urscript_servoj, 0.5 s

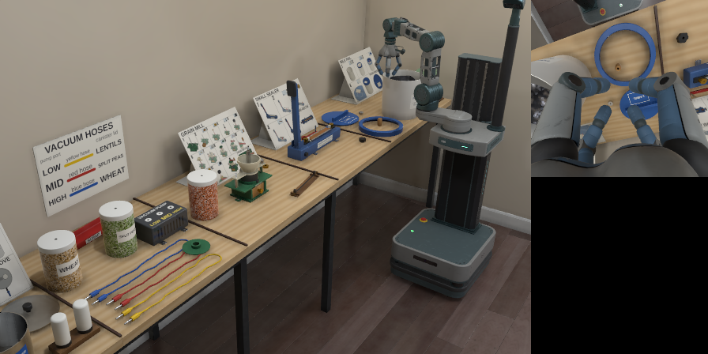R joints 85 21 -4 95 7 90 -52, -17 -452 330, 0 0 -100, 49 -87 0, 45, tips 0 -32 158, 32 0 158, 0 32 158, -32 0 158. Torso joints 581. Base. Camera 2888 982 1280, -70 -56 -45, -62 79 -1
servoj([1.4773, 0.3750, -0.0775, 1.6530, 0.1232, 1.5673, -0.9131])
rq_move(184)
set_thumb([0.000, -0.032, 0.158])
set_index([0.032, 0.000, 0.158])
set_middle([0.000, 0.032, 0.158])
set_ring([-0.032, 0.000, 0.158])
set_torso([0.581])
set_base([0.000, 0.000, 0.0000])

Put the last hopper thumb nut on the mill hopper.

servoj([1.4757, 0.3747, -0.0785, 1.6546, 0.1242, 1.5662, -0.9122])
rq_move(183)
set_base([-0.059, 0.000, -0.0024])
